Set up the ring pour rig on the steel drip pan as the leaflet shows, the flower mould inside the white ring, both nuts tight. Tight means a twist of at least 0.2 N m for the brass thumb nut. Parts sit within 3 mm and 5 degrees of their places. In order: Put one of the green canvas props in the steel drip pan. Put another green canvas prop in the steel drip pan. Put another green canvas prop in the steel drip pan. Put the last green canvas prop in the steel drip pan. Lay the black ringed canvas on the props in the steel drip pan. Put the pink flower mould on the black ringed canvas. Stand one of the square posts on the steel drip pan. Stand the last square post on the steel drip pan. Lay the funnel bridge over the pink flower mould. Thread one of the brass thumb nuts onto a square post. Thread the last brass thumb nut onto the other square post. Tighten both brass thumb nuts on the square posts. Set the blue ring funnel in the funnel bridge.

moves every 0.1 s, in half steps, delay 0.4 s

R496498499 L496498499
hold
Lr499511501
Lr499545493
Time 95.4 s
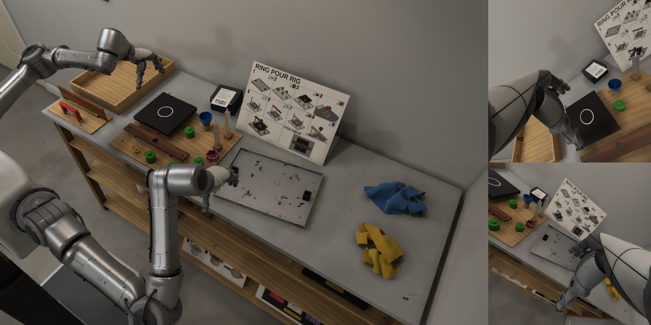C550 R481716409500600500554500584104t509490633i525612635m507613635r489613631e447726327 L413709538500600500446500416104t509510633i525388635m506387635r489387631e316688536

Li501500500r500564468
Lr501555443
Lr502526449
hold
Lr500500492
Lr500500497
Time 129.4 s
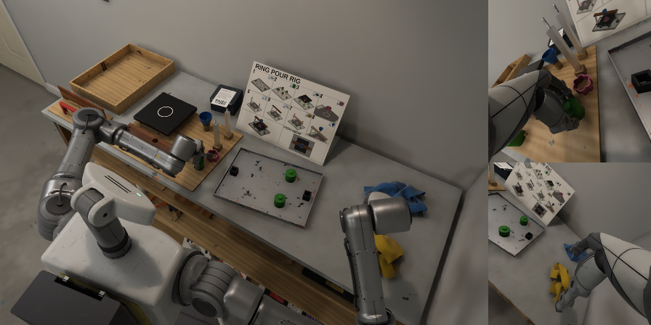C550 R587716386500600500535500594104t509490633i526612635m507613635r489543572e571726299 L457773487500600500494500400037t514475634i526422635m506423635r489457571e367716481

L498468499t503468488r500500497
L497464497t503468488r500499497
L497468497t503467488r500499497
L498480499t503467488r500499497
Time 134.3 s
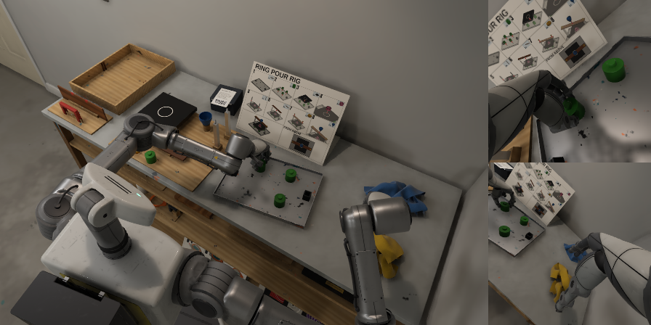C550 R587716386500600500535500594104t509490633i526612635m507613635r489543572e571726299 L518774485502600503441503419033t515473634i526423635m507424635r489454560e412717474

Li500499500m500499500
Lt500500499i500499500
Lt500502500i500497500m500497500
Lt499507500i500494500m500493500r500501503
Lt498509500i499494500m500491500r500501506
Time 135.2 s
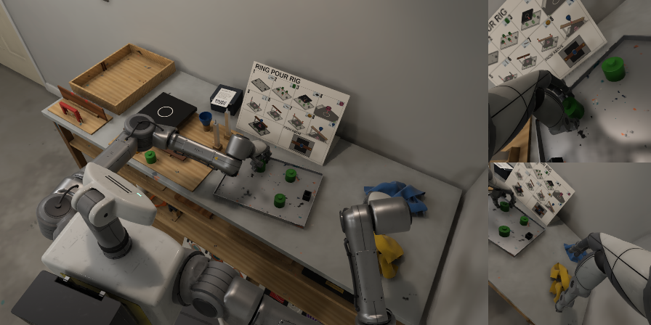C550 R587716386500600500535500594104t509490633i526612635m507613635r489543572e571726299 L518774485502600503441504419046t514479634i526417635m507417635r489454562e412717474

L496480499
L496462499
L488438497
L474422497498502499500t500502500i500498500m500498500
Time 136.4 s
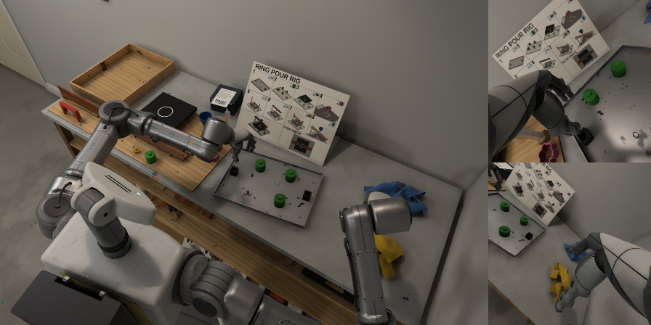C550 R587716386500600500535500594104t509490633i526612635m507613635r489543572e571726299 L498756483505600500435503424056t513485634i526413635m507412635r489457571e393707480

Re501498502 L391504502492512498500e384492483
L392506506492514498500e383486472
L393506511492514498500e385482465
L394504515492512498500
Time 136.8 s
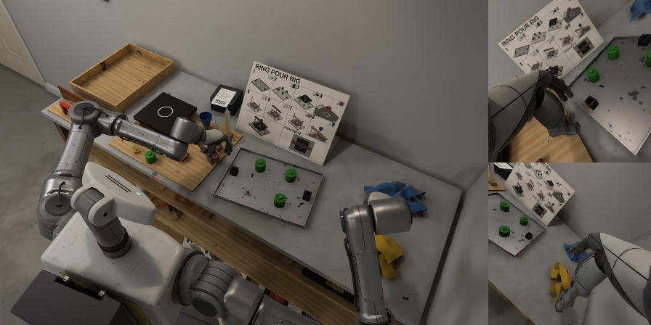C550 R587716386500600500535500594104t509490633i526612635m507613635r489543572e571726299 L476757481508600495429502430056t513485634i526413635m507412635r489457571e368709481

L396502522492512498500
L395506526493514496500
L396506528493514496500
L397504533492512498500
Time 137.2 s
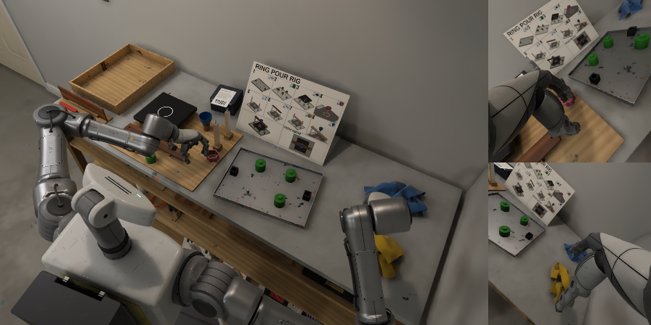C550 R587716386500600500535500594104t509490633i526612635m507613635r489543572e571727300 L453758483509599490422501437056t513485634i526413635m507412635r489457571e342707475

L398504535492512498500
L403504534493512496500
L408502532493512496500e460474459
L417504528494510498500e472478469
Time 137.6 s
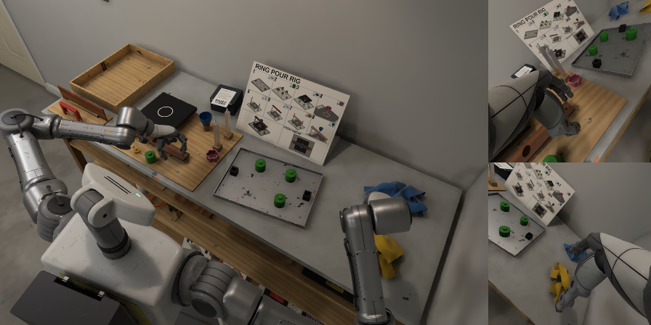C550 R587716386500600500535500594104t509490633i526612635m507613635r489543572e571726300 L431760488511598484416500445056t513485634i526413635m507412635r489457571e320701463

L447512518498506499500
L475522507498504501500
L493514502
hold
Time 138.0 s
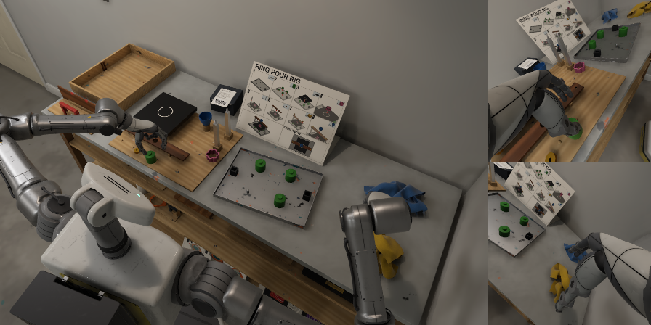C550 R587716386500600500535500593104t509490633i526612635m507613635r489543572e571726300 L411760495512597478412501453056t513485634i526413635m507412635r489457571e308695452

hold
L499500498
hold
hold
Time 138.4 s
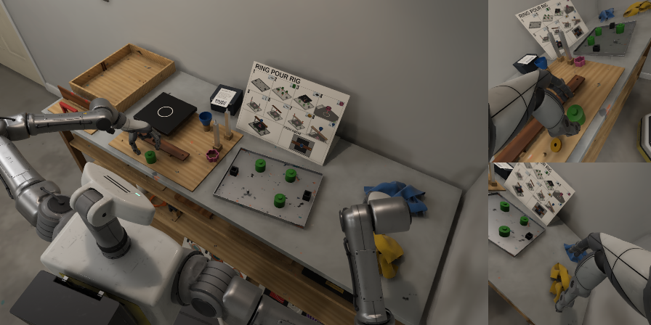C550 R587716387500600500535500594104t509490633i526612635m507613635r489543572e571726300 L406764497512596476411500455056t513485634i526413635m507412635r489457571e306695450

hold
hold
L499508498
L499520498
L498530499
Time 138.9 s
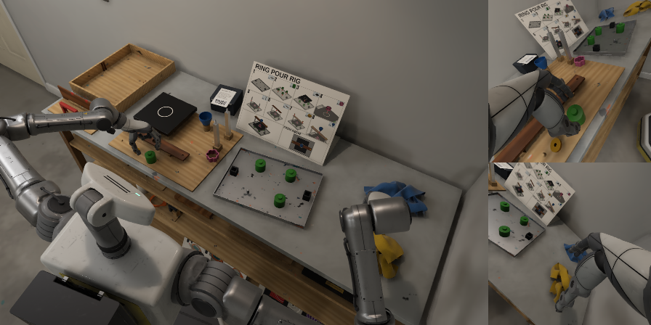C550 R587716387500600500535500594104t509490633i526612635m507613635r489543572e571726300 L406764497511597476411500455056t513485634i526413635m507412635r489457571e306695450

L498532499t500498500i500502500m500501500
L496528499t501495500i500505500m500505500
L497522497
L499510498i500504500m500505500
Lt500494500i500503500
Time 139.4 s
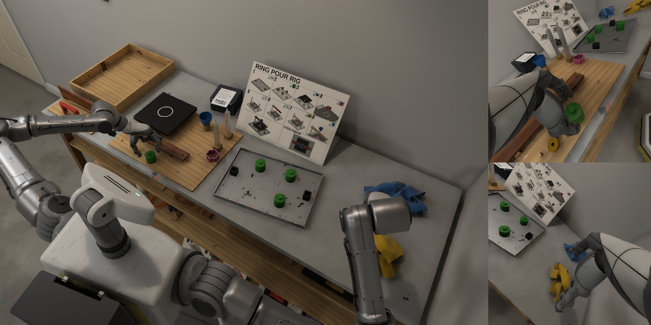C550 R587716386500600500535500594104t509490633i526612635m507613635r489543572e571726300 L406768497511597476411500455056t513485634i526413635m507412635r489457571e306697451

Lt500501500i500501500m500501500
Lt500498500i500504500m500503500
Lt501496500i500506500m500506500
Lt501492500i500506500m500509500
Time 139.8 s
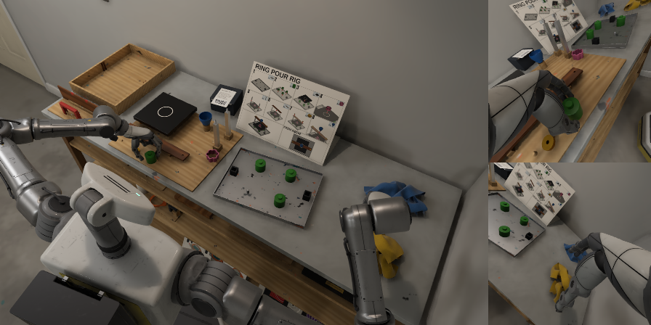C550 R587716386500600500535500594104t509490633i526612635m507613635r489543572e571726300 L406773497511596476411500455047t513481634i526417635m507417635r489457571e307699452

Lt501491501i500505500m500504501
Lt500496499i500503499m500502499
Lt501483496i499509498m500507497r500499498
Lt503471490i498516496m500514494r500500497
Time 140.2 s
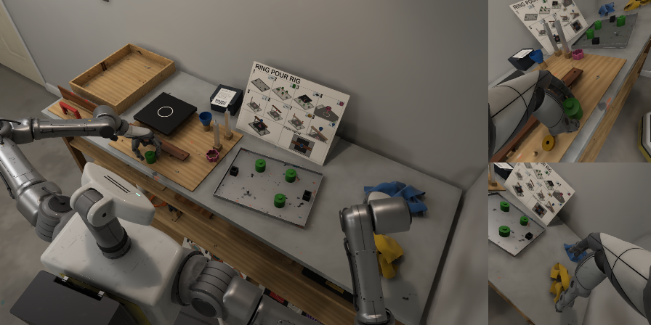C550 R587716386500600500535500594104t509490633i526612635m507613635r489543572e571726300 L406773497511597476411500455041t514478634i526422635m507421635r489457571e307699452

Lt503466488i498517495m500516494r500500497
L498490499t503466488i498519495m499518494r500500497
L499476498t503467489r500500497
L499466498t503467489r500500497
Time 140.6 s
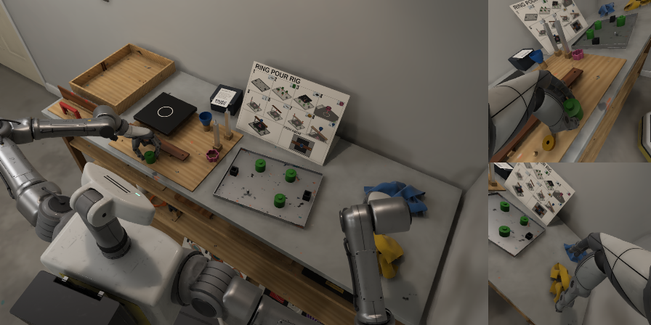C550 R587716386500600500535500594104t509490633i526612635m507613635r489543572e571726300 L406772497511597477411500455036t514476634i526424635m507424635r489457571e307699452

L499464498t503466488r500499497
L498472499t503467488m500515494r500499497
Lt503468489r500499497
Lt503469490i497517495m500514495r500499497
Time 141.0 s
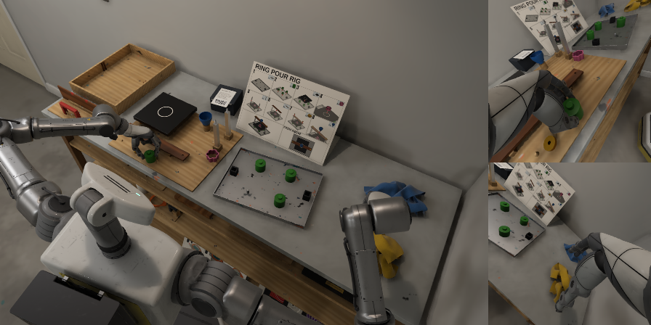C550 R587716387500600500535500594104t509490633i526612635m507613635r489543572e571726300 L406770497511597477411500455033t515474634i527425635m506425635r489457567e306698451

Lt503469490
Lt503470490r500499498
Lt503470490r500498499
Lt502470490
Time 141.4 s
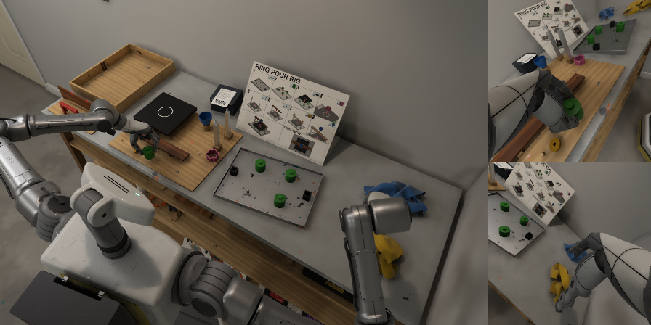C550 R587716386500600500535500594104t509490633i526612635m507613635r489543572e571726300 L406765497511597477411500455033t515474634i527425636m506425635r489456563e306696450

L503490497t502471490
L508472494t502471490
L529468486t502471490
L560480474502498501500t502470490
L585492464t503469490e537506538
L597498459t503469490
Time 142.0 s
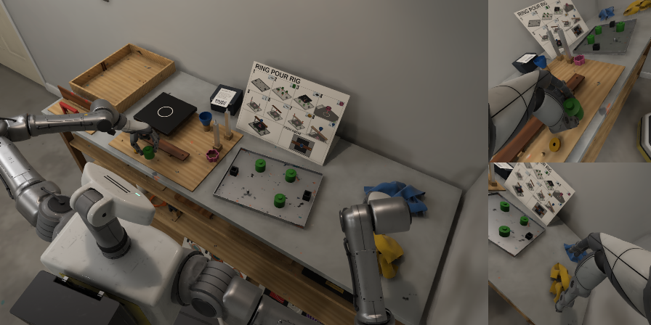C550 R587716387500600500535500594104t509490633i526612635m507613635r489543572e571726300 L406765497511597476411500455033t514474634i527425635m506425635r489453560e306696450

L600502456501498498500t503469490i497518495m501514495
L598504455t503469490
L598502455502498499500t502469490
L600502456t502469490
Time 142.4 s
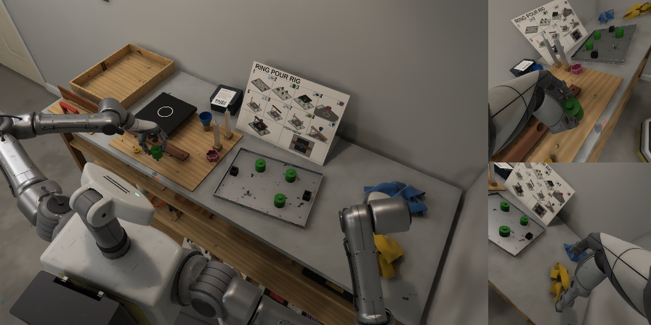C550 R587716386500600500535500593104t509490633i526612635m507613635r489543572e571726299 L418760492511597477411499454033t514474634i527425635m506425635r489453560e311696455

L600502456t502469490
L598502457501498498500t503469490i497517495e590530543
L598502457t503469490
L598502457502498501500t503469490
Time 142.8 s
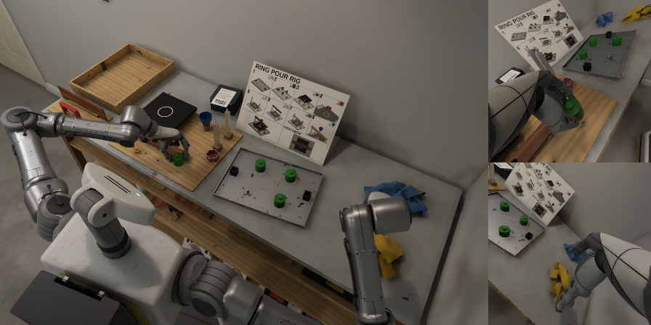C550 R587716386500600500535500594104t509490633i526612635m507613635r489543572e571726300 L440761483511597478412499453033t514474634i527425635m507425635r489453560e325702466

L598504455t503470490
L598504455502498499500t503470490
L598502457t503470490e607520512
L598502457502498499500t503469490e613512506
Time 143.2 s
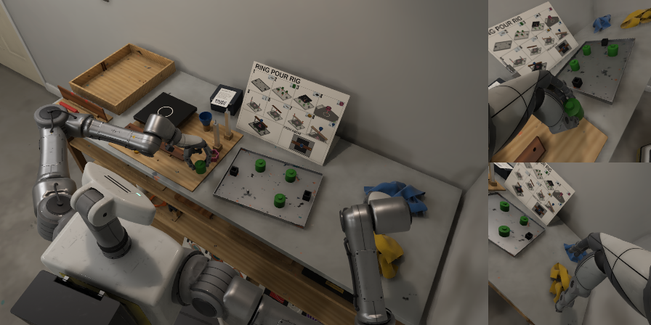C550 R587716386500600500535500594104t509490633i526612635m507613635r489543572e571726299 L463762474511597478412499452033t514474634i527425635m507425635r489453560e345708476

L593504458t503469490i496517495
L588504461500498500500t503469490
L567510471501498498500t503469490
L533520487t503469490
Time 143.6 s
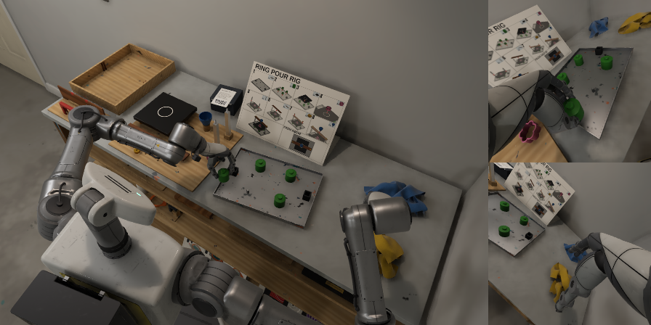C550 R587716386500600500535500593104t509490633i526612635m507613635r489543572e571726299 L485763465511597479413499451033t514475634i527425635m507425635r489453560e369713481

L507522496t503469490
L496510499t503469490
Lt503469490
Lt503469490
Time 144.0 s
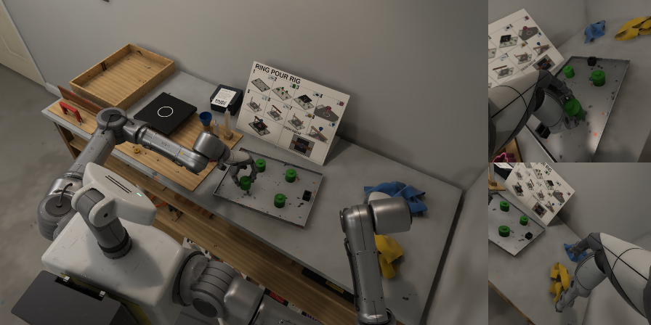C550 R587717386500600500535500593104t509490633i526612635m507613635r489543572e571726300 L504764457511597480413499450033t514475634i526425635m507425635r489453560e389716480

Lt503469490
Lt503469490
Lt503469490
Lt503469490
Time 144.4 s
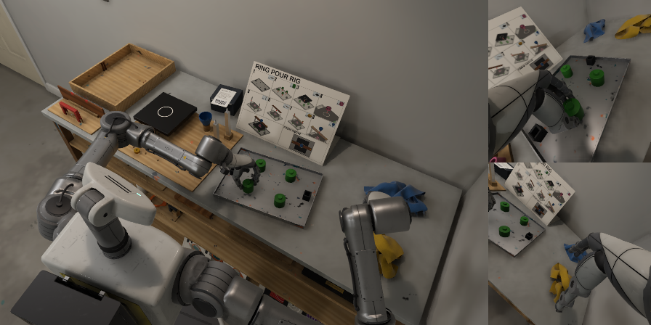C550 R587716387500600500535500594104t509490633i526612635m507613635r489543572e571726300 L505767456512597480413500450033t514475634i526425635m507425635r489453560e391719479

Lt503469490
L498500499502500501500t503469490
L496502499504500499500t503469490
L497508497504500499500t503469490
L497514497t503469490
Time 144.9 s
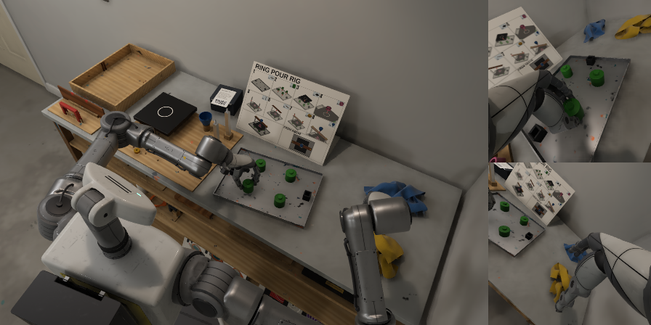C550 R587716386500600500535500594104t509490633i526612635m507613635r489543572e571726300 L505767456512597480413500450033t514475634i526425635m507425635r489453560e390719479

L498520499t503469490
L498522499t503469490
L498520499t503468490
L498516499t503468490
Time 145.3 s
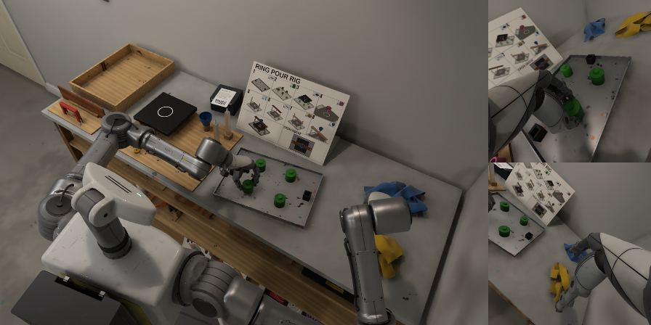C550 R587716386500600500535500594104t509490633i526612635m507613635r489543572e571726300 L505769456512598482413501450033t514475634i526425635m507425635r489453560e391720479

L498508499t503468490
Lt503468490
Lt503468490
Lt503468489i497518495
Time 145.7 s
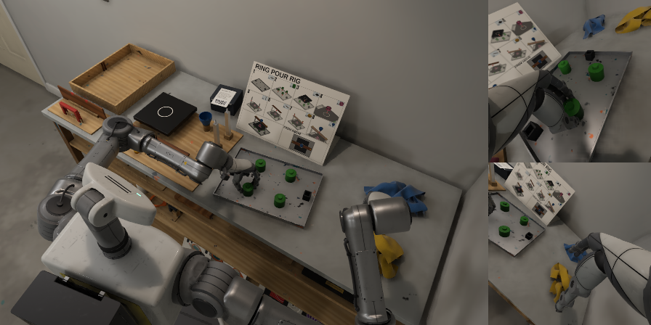C550 R587716386500600500535500594104t509490633i526612635m507613635r489543572e571726300 L505773456512598482413501450033t514475634i526425635m507425635r489453560e391724479

Lt502475493i498514497m500511497
Lt501492498i499505499m500504499
Lt500501500i500499500m500499500
hold
Li500499500m500499500
Lt500499500i500499500m500499500
L496498499t500502500i500497500m500497500
Lt499506500i500493500m500493500r500501503
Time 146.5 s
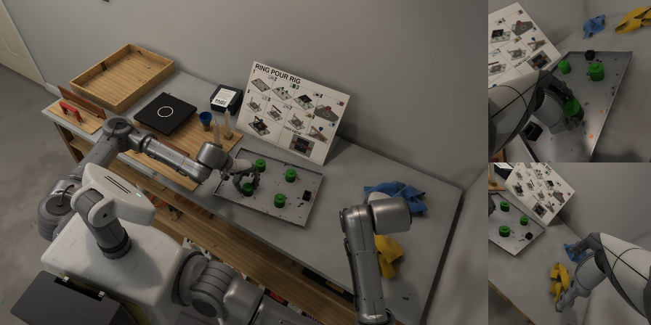C550 R587716386500600500535500594104t509490633i526612635m507613635r489543572e571726300 L505773456512598482413501450035t514476634i526424636m507425635r489453560e391724479

Lt499508500i499493500m500492500r500503507
Lt499505500m500495500r500503507
Lt500501500i500498500r500502507
hold
